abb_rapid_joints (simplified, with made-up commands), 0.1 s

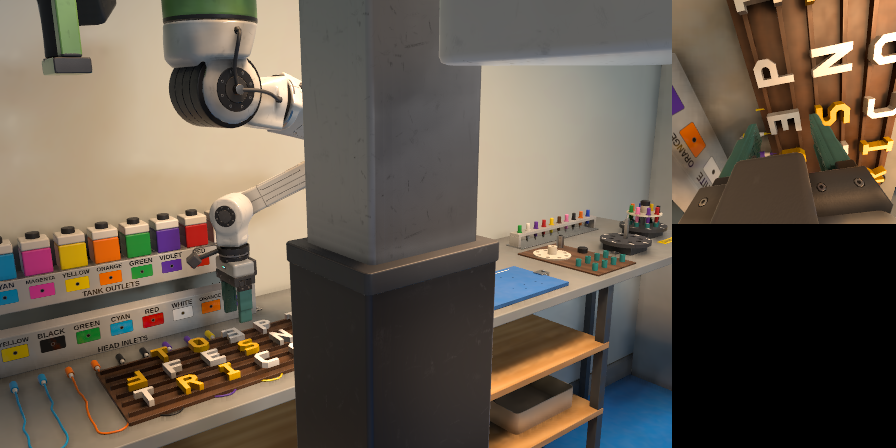R joints 82 79 -127 116 -119 64 -46, 590 -129 927, 0 0 -100, -100 -1 0, 64. Torso joints 606. Base. Camera -542 381 1406, 80 -55 -23, -57 -82 -2
MoveAbsJ [82.4,78.9,-126.8,116.3,-119.1,63.9,-45.7], v10, fine, tool0;
g_MoveTo 63.8;
Set_torso [605.7];
Set_base [0.0,0.0,0.0];

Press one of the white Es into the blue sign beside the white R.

MoveAbsJ [81.0,76.8,-127.8,114.7,-120.9,63.4,-44.8], v150, fine, tool0;
